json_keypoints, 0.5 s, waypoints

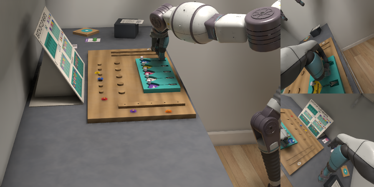R 537 -546 283, 0 0 -100, 100 0 0, 119, tips 21 -14 152, 30 130 154, 6 130 155. L 587 -258 44, -1 -7 -100, 26 96 -7, 0, tips 24 -43 134, 27 -69 136, 9 -55 83. Camera 1542 1374 696, -43 -81 -40, -88 47 0
{"right": {"points": [537.3, -546.2, 403.3, 467.8, -546.3, 283.3, 606.8, -546.3, 283.3], "thumb": [21.3, -13.5, 151.9], "index": [30.0, 129.6, 153.6], "middle": [5.7, 130.3, 154.5]}, "left": {"points": [588.8, -249.1, 163.2, 589.6, -248.0, 42.8, 584.4, -267.3, 44.3], "thumb": [24.3, -43.3, 133.6], "index": [27.2, -68.9, 136.0], "middle": [8.6, -55.0, 83.2]}}

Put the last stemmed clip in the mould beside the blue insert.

{"right": {"points": [537.3, -546.6, 403.0, 467.8, -546.7, 283.0, 606.8, -546.6, 283.1]}, "left": {"points": [590.1, -249.5, 154.4, 589.9, -247.7, 34.0, 583.6, -266.9, 35.4], "thumb": [24.8, -47.1, 132.1], "index": [28.3, -65.0, 134.7], "middle": [8.6, -55.0, 83.1]}}
